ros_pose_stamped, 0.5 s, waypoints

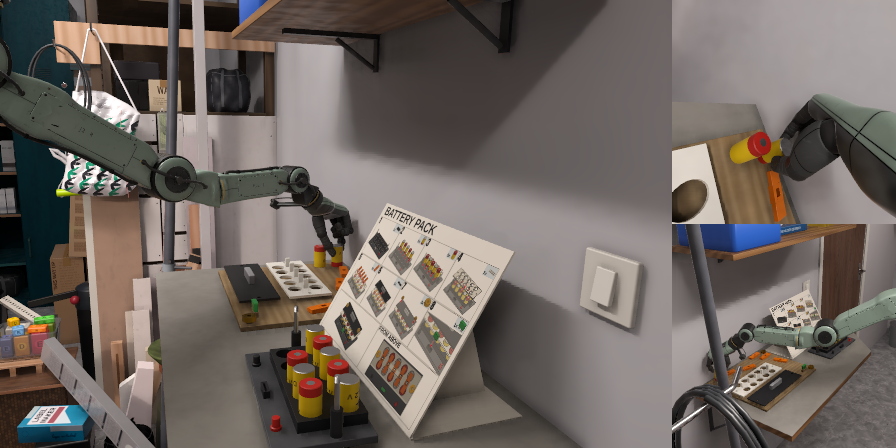R 882 -266 70, 12 -27 -96, 99 -6 14, 14, tips 19 33 148, 21 78 149, 8 53 85, -13 49 76. Base. Camera -422 -1006 453, 85 49 -20, 50 -87 2
pose: {position: {x: 0.8815, y: -0.2659, z: 0.0701}, orientation: {x: 0.728, y: 0.670, z: -0.049, w: 0.139}}
gripper: {position: 0.0136}
thumb: {thumb_x: 0.0192, thumb_y: 0.0326, thumb_z: 0.1482}
index: {index_x: 0.0208, index_y: 0.0781, index_z: 0.1493}
middle: {middle_x: 0.0078, middle_y: 0.0526, middle_z: 0.0854}
ring: {ring_x: -0.0135, ring_y: 0.0487, ring_z: 0.0760}
base: {forward: 0.0000, left: 0.0000, turn_left: 0.000}

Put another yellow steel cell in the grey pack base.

pose: {position: {x: 0.8159, y: -0.2922, z: 0.1101}, orientation: {x: 0.728, y: 0.670, z: -0.048, w: 0.139}}
gripper: {position: 0.0000}
thumb: {thumb_x: 0.0213, thumb_y: 0.0509, thumb_z: 0.1432}
index: {index_x: 0.0236, index_y: 0.0613, index_z: 0.1444}
middle: {middle_x: 0.0079, middle_y: 0.0527, middle_z: 0.0777}
ring: {ring_x: -0.0135, ring_y: 0.0498, ring_z: 0.0710}
